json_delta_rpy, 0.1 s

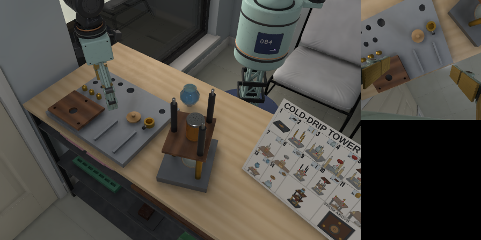R 713 -651 1048, 0 2 -100, 89 46 0, 157. Base. Camera 1480 -336 1774, -67 -5 -74, -8 100 1

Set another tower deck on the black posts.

{"arm": {"position": {"x": -7.8, "y": -19.6, "z": -16.5}, "rotation": {"roll": 0.0, "pitch": 0.0, "yaw": -6.5}}}
